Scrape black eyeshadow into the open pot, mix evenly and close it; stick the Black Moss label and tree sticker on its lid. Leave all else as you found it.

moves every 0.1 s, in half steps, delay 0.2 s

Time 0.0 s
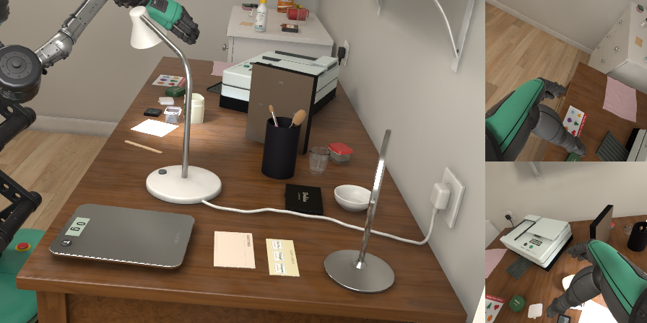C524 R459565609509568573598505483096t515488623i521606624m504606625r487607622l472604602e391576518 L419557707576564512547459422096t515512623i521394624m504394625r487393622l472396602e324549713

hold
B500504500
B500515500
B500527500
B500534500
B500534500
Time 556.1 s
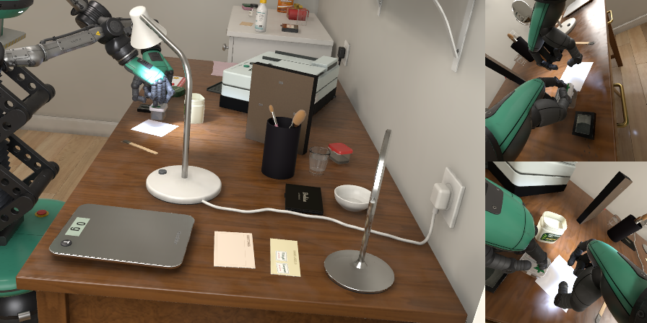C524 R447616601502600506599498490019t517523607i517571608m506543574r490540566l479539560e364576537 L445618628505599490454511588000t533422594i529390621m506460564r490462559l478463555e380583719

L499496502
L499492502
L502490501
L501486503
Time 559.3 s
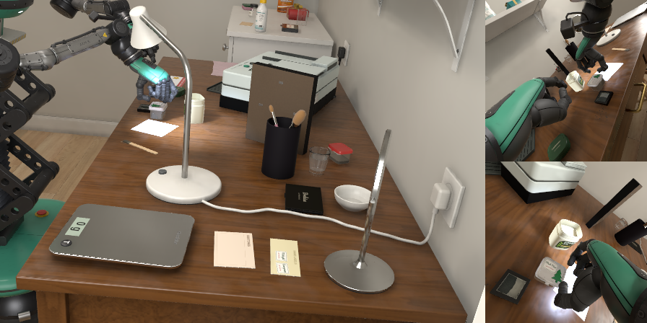C524 R449618612502600506600498490019t517523607i517571608m506543574r490540566l479539560e368580545 L434600659530591470436542564000t533422594i529390621m506460564r490462559l478463555e349575753

R499500502501498498500
R499508506500492496500
R498516511499486495500
R498518508
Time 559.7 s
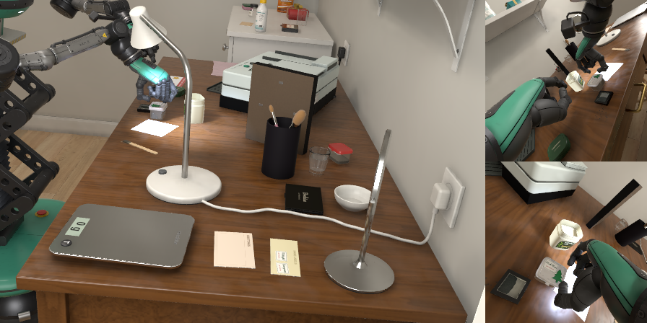C524 R449618612503600507600498492019t517523607i517571608m506543574r490540566l479539560e368580545 L434600659530591470436542564000t533422595i529390621m506460564r490462559l478463555e349575753

R498512503501496498500
R499506502
hold
hold
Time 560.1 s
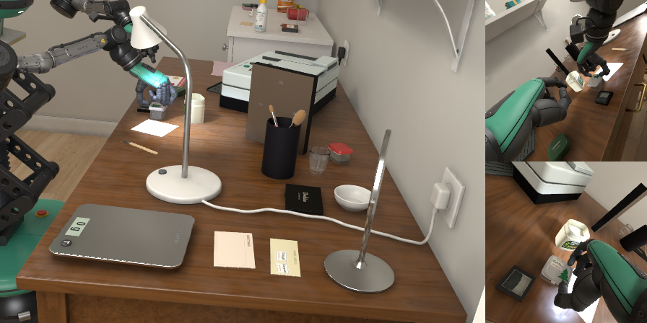C524 R448622613505600507600495498019t517523607i517571608m506543574r490540566l479539560e367581545 L434600659530591470436542564000t533422595i529390621m506460564r490462559l478463555e349575753

Rt500503500i500497500
Rt501505500i501495500
Ri501495500
Ri500495500
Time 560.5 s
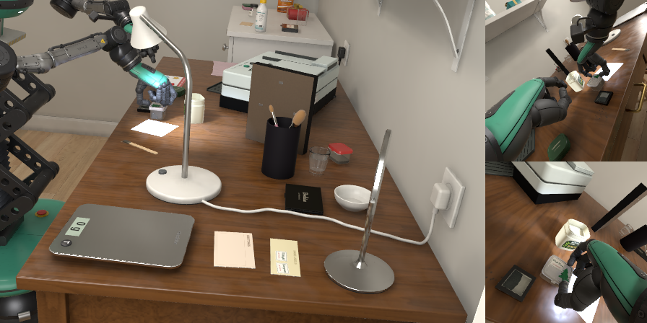C524 R448622613505600507600495498017t517525607i517569608m506543574r490540566l479539560e367581545 L434600659530591470436542564000t533422594i529390621m506460564r490462559l478463555e349575753

Rt500502500i500495500
Rt499500500i500499500
Rt499500499i500498499m500500499r500500499l500500499
Rm500500497r500500498l500500497
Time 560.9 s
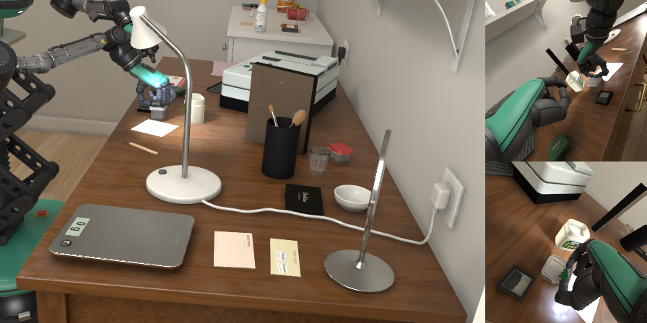C524 R448622613505600507600495498012t517527607i517564608m506543574r490540566l479539560e367581545 L434600659530591470436542564000t533422594i529390621m506460564r490462559l478463555e349575753

Rt501502499i501496499r500500497
Rm500500497l500500497
Rm500500497r499501498
Rr499501498
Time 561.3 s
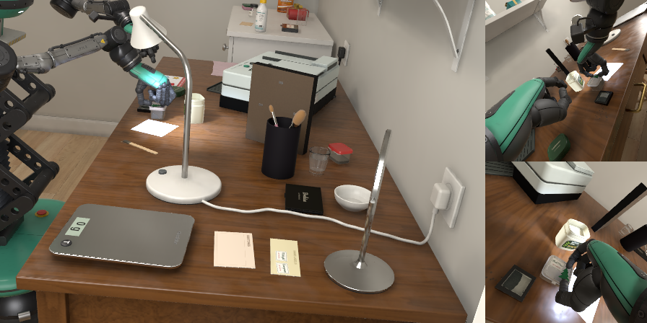C524 R448622613505600507600495498012t517527607i518564608m506543571r491540563l479540557e367581545 L434600659530591470436542564000t533422595i529390621m506460564r490462559l478463555e349575753

hold
hold
hold
hold
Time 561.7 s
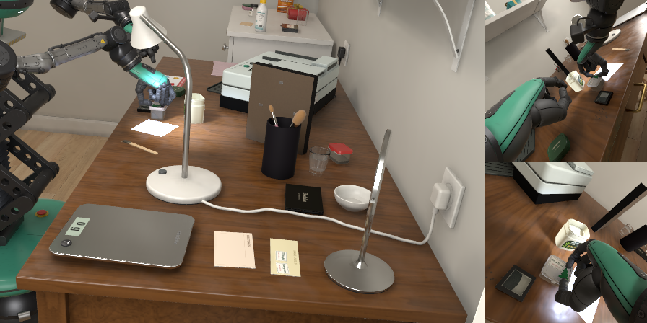C524 R448622613505600507600495498011t518528607i518564609m506543569r490541562l479540556e367581545 L434600659530591470436542564000t533422595i529390621m506460564r490462559l478463555e349575753

hold
hold
hold
R500498500
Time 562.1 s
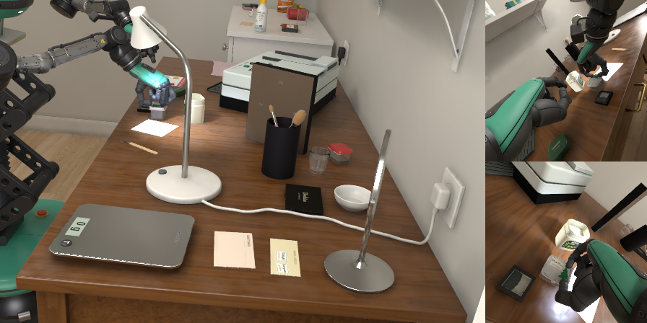C524 R448622613505600507600495498011t518528607i518564609m506543569r490541561l479540556e367581545 L434600659530591470436542564000t533422594i529390621m506460564r490462559l478463555e349575753

R500496500
hold
R500496500
hold
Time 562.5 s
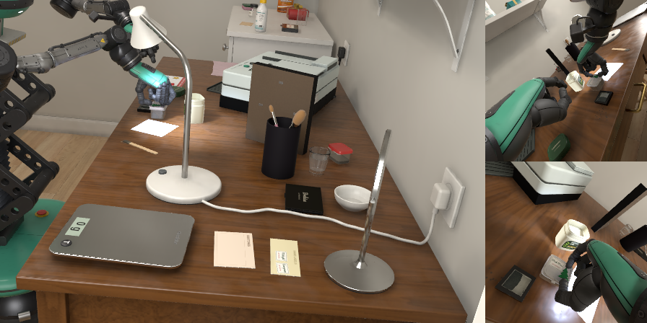C524 R448621613505600507600495498011t518528607i518564609m506543569r490541561l479540556e367581545 L434600659530591470436542564000t533422594i529390621m506460564r490462559l478463555e349575753

hold
hold
hold
hold
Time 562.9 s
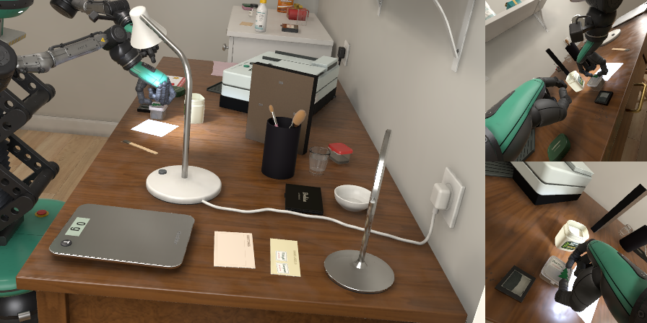C524 R448621613505600507600495498011t518528607i518564609m506543569r490541561l479540556e367581545 L434600659530591470436542564000t533422594i529390621m506460564r490462559l478463555e349575753

hold
hold
hold
hold
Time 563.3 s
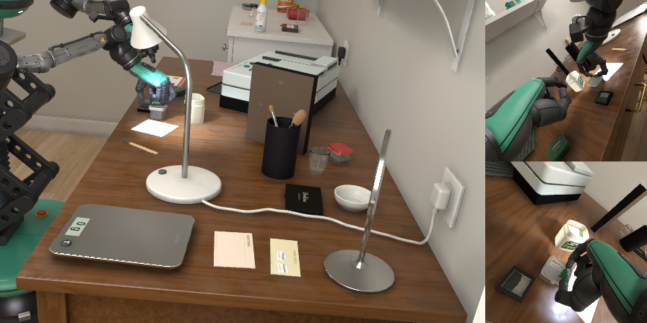C524 R448621613505600507600495498011t518528607i518564609m506543569r490541561l479540556e367581545 L434600659530591470436542564000t533422594i529390621m506460564r490462559l478463555e349575753

hold
hold
hold
hold
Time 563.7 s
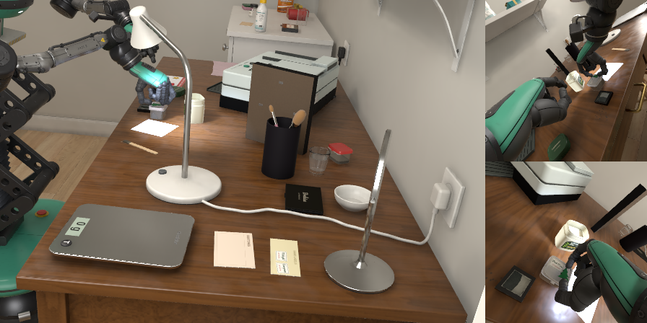C524 R448621613505600507600495498011t518528607i518564609m506543569r490541561l479540556e367581545 L434600659530591470436542564000t533422595i529390621m506460564r490462559l478463555e349575753

hold
hold
hold
hold
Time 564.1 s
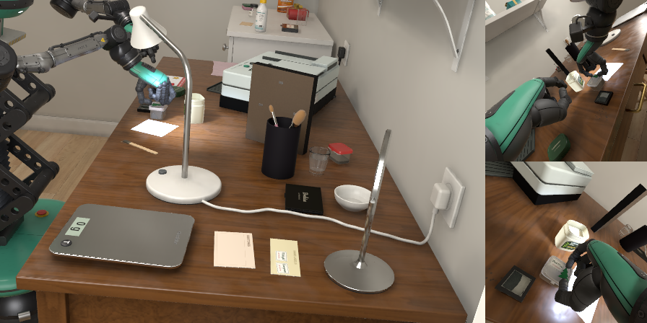C524 R448621613505600507600495498011t518528607i518564609m506543569r490541561l479540556e367581545 L434600659530591470436542564000t533422594i529390621m506460564r490462559l478463555e349575753

hold
hold
hold
hold
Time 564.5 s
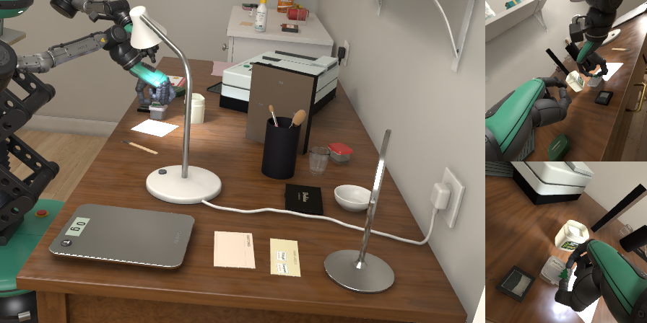C524 R448621613505600507600495498011t518528607i518564609m506543569r490541561l479540556e367581545 L434600659530591470436542564000t533422594i529390621m506460564r490462559l478463555e349575753

R498500496500512500500
R497500494500522500500
R498502496500516500500
R498504499
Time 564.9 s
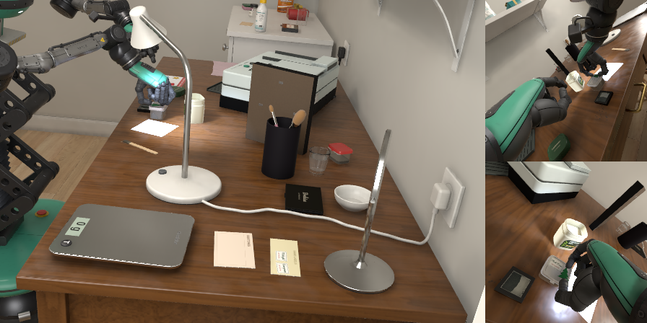C524 R448621613505600507600495494011t518528607i518564609m506543569r490541561l479540556e367581545 L434600659530591470436542564000t533422594i529390621m506460564r490462559l478463555e349575753

hold
hold
R500500500
hold
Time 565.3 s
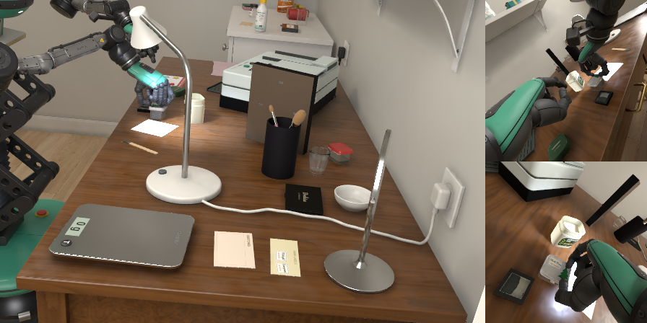C524 R448622613506600506599495487011t518528607i518564609m506543569r490541561l479540556e366582546 L434600659530591470436542564000t533422594i529390621m506460564r490462559l478463555e349575753

hold
hold
hold
hold
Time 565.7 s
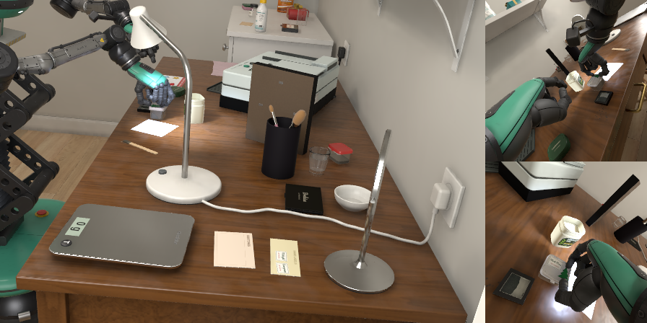C524 R448622613505600506599495487011t518528607i518564609m506543569r490541561l479540556e367582546 L434600659530591470436542564000t533422594i529390621m506460564r490462559l478463555e349575753

hold
hold
hold
hold
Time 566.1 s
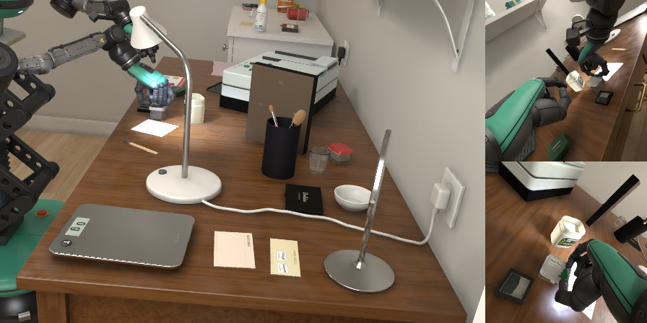C524 R448622613505600506599495487011t518528607i518564609m506543569r490541561l479540556e367582546 L434600659530591470436542564000t533422594i529390621m506460564r490462559l478463555e349575753

hold
hold
hold
hold
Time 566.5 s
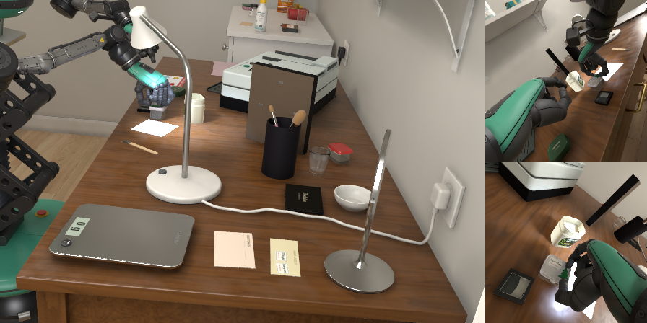C524 R448622613505600506599495487011t518528607i518564609m506543569r490541561l479540556e367582546 L434600659530591470436542564000t533422595i529390621m506460564r490462559l478463555e349575753

Rt500501500i500498499
Rt500501500i500499500
Rt500499500i500501500
Rt500498500i500502500
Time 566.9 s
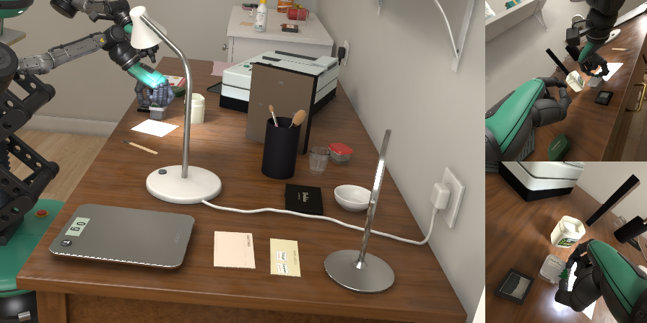C524 R448622613505600506599495487011t518528607i518564609m506543569r490541561l479540556e367582546 L434600659530591470436542564000t533422594i529390621m506460564r490462559l478463555e349575753

Rt500497500i500503500
Rt500496500i500503500
Rt499495500i499505500m500500502r500500502l500500501
Rt499495500i499504499m500500504l500500502
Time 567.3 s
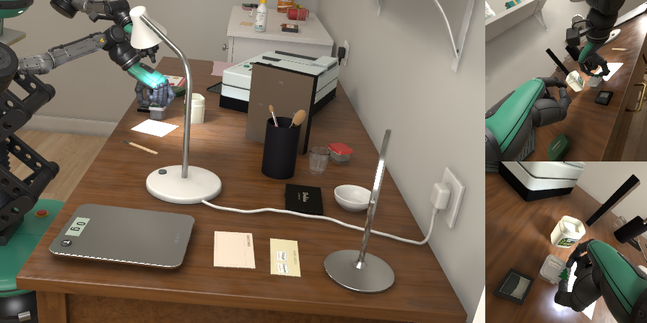C524 R448622613505600506599495487014t518526607i518566609m506543569r490541561l479540556e367582546 L434600659530591470436542564000t533422594i529390621m506460564r490462559l478463555e349575753

Rt499499500m500500504r500500502l500499502
Rt500502499m500500503r500500502l500500502
Rt500502500m500500502r500500502
R500498500r500500502l501500502
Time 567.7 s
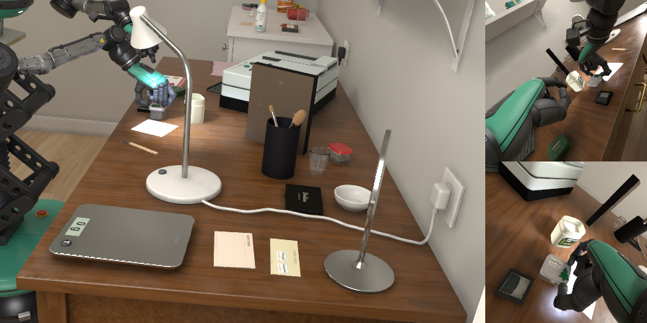C524 R448622613505600506599495487021t517521607i517571608m506543572r490540564l478539558e367582546 L434600659530591470436542564000t533422595i529390621m506460564r490462559l478463555e349575753

L507502488502506504500
L520510461513514510500
R500498500 L532514440519522515500
R501494498e506494497 L535514430522524517500
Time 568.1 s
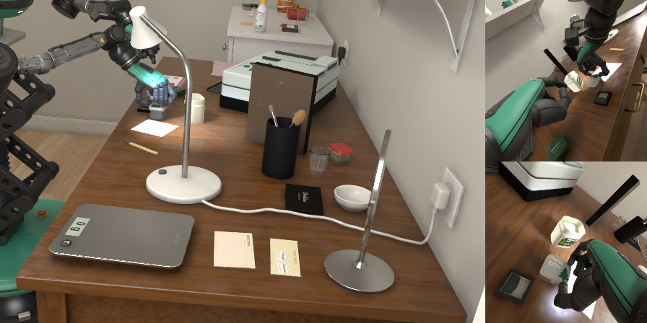C524 R448621613506600506599495487020t517523607i517571608m506543574r490540566l479539560e367582546 L435601657527592472437539567000t533422595i529390621m506460564r490462559l478463555e351575752

R501490498 L534514432522524517500
R500488500 L532514433521524516500
R499486495 L525516441518522513500
R497488482 L515518451514514508500
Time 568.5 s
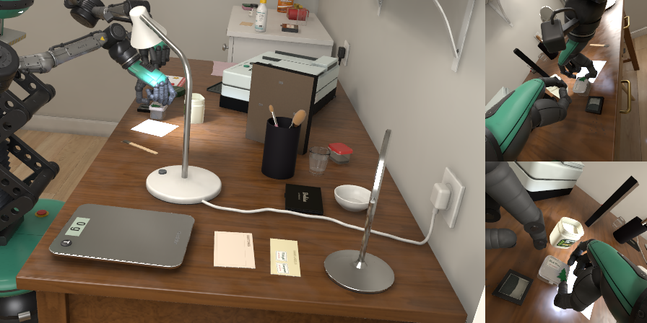C524 R448620612505600506599495487020t517523607i517571608m506543574r490540566l479539560e367582546 L442605643511598484446519582000t533422594i529390621m506460564r490462559l478463555e371579738

R496488470 L506520462507506504500
R496486467 L501522470502502501500
R496486467 L499524474
R496488467 L498526476
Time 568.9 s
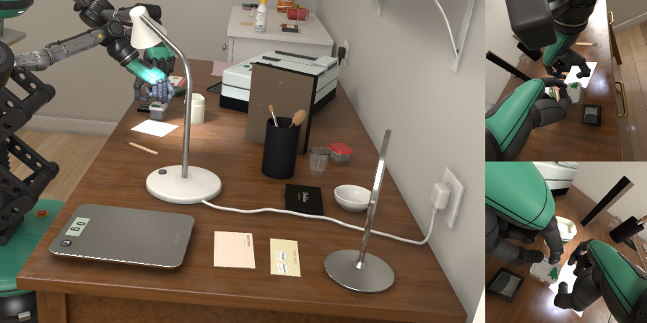C524 R448617608506600506599495487020t517523607i517571608m506543574r490540566l479539560e366580543 L445610633504600493453508588000t533422594i529390621m506460564r490462559l478463555e382578725

R495490472 L498522480
L499510490
hold
hold
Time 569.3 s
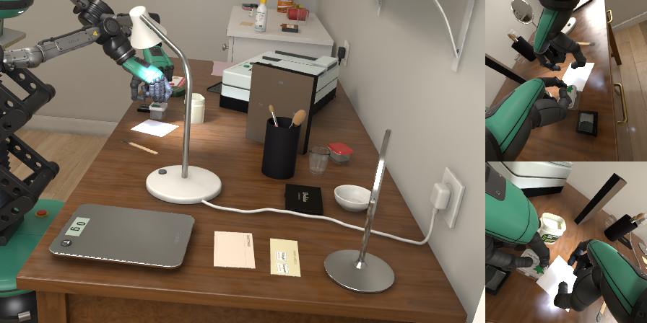C524 R447615602506600506599495487020t517523607i517571608m506543574r490540566l479539560e363577538 L445614629504600493453508588000t533422594i529390621m506460564r490462559l478463555e382580721

hold
hold
hold
hold
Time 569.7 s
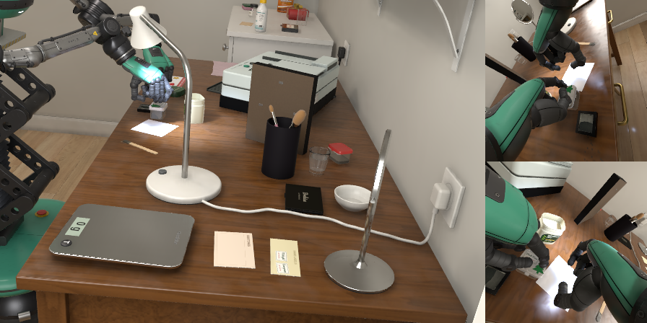C524 R447615602505600506599495487020t517523607i517571608m506543574r490540566l479539560e363577538 L445615629504600492453509588000t533422594i529390621m506460564r490462559l478463555e382581720

hold
hold
hold
L500508500
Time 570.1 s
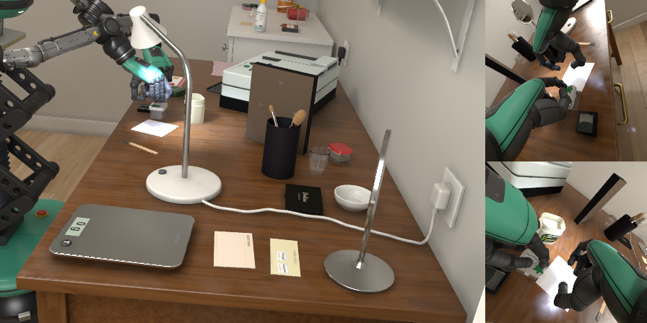C524 R447615602505600506599495487020t517523607i517571608m506543574r490540566l479539560e363577538 L445614629504600492453509588000t533422594i529390621m506460564r490462559l478463555e382581720

L500516500
L498516499
L498512499
L498512499
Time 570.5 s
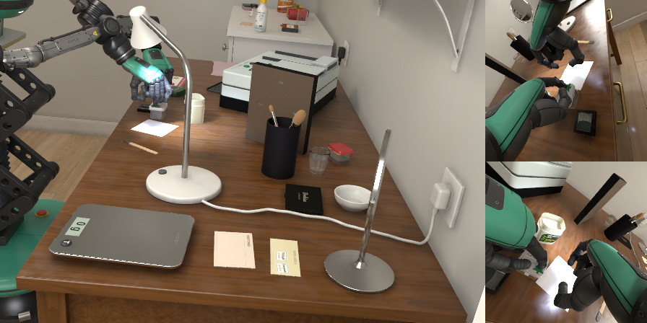C524 R447615602505600506599495487020t517523607i517571608m506543574r490540566l479539560e363577538 L445617629504600492453509588000t533422594i529390621m506460564r490462559l478463555e382581720

L499514502
L499516502
hold
L499514502i499503502
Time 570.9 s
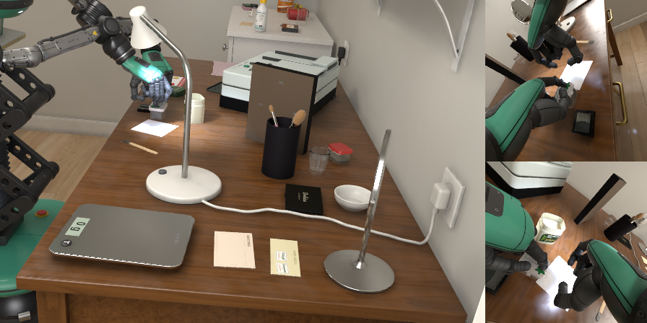C524 R446615602506600506599495487020t517523607i517571608m506543574r490540566l479539560e363577538 L445618628505599491454510588000t533422594i530387620m506460564r490462559l478463555e381582720

hold
Li498505503
hold
Li497508504
